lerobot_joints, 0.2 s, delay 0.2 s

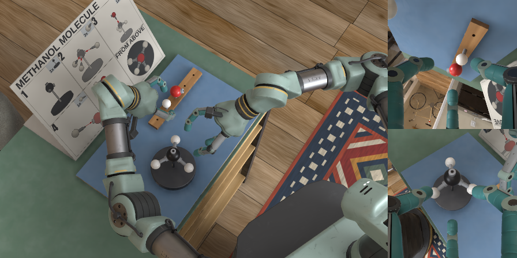R joints 70 33 -74 114 -125 66 -74, 480 31 159, 19 68 -71, 74 -57 -35, 65, tips 0 -40 147, 35 20 147, -35 20 147. L joints 65 12 -41 55 -140 106 65, 643 43 110, 3 -57 -82, 35 77 -53, 60, tips 0 38 146, 33 -19 146, -33 -19 146. Torso joints 300. Base. Camera 35 392 1444, 34 -26 -91, -56 -83 3
{"right_j1.pos": 69.6, "right_j2.pos": 33.0, "right_j3.pos": -74.1, "right_j4.pos": 114.4, "right_j5.pos": -124.7, "right_j6.pos": 65.7, "right_j7.pos": -74.2, "right_grip.pos": 46, "right_thumb_x.pos": 0.0, "right_thumb_y.pos": -40.2, "right_thumb_z.pos": 146.7, "right_index_x.pos": 35.1, "right_index_y.pos": 20.2, "right_index_z.pos": 147.0, "right_middle_x.pos": -35.3, "right_middle_y.pos": 20.3, "right_middle_z.pos": 146.6, "left_j1.pos": 64.6, "left_j2.pos": 12.3, "left_j3.pos": -41.1, "left_j4.pos": 55.1, "left_j5.pos": -139.9, "left_j6.pos": 106.5, "left_j7.pos": 64.5, "left_grip.pos": 43, "left_thumb_x.pos": 0.0, "left_thumb_y.pos": 38.3, "left_thumb_z.pos": 146.4, "left_index_x.pos": 33.2, "left_index_y.pos": -19.0, "left_index_z.pos": 146.5, "left_middle_x.pos": -33.2, "left_middle_y.pos": -18.7, "left_middle_z.pos": 146.1, "t1.pos": 299.7, "forward.pos": 0.0, "left.pos": 0.0, "turn_left.pos": 0.0}

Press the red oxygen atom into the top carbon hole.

{"right_j1.pos": 69.7, "right_j2.pos": 34.7, "right_j3.pos": -73.7, "right_j4.pos": 115.6, "right_j5.pos": -123.7, "right_j6.pos": 65.8, "right_j7.pos": -74.8, "right_grip.pos": 46, "right_thumb_x.pos": 0.0, "right_thumb_y.pos": -40.3, "right_thumb_z.pos": 146.7, "right_index_x.pos": 35.1, "right_index_y.pos": 20.1, "right_index_z.pos": 147.1, "right_middle_x.pos": -35.6, "right_middle_y.pos": 20.3, "right_middle_z.pos": 146.6, "left_j1.pos": 62.5, "left_j2.pos": 7.8, "left_j3.pos": -43.7, "left_j4.pos": 56.1, "left_j5.pos": -142.9, "left_j6.pos": 91.6, "left_j7.pos": 53.1, "left_grip.pos": 43, "left_thumb_x.pos": 0.0, "left_thumb_y.pos": 38.6, "left_thumb_z.pos": 146.2, "left_index_x.pos": 33.5, "left_index_y.pos": -19.1, "left_index_z.pos": 146.5, "left_middle_x.pos": -33.3, "left_middle_y.pos": -18.8, "left_middle_z.pos": 146.1, "t1.pos": 299.7, "forward.pos": 0.1, "left.pos": 0.1, "turn_left.pos": 0.0}
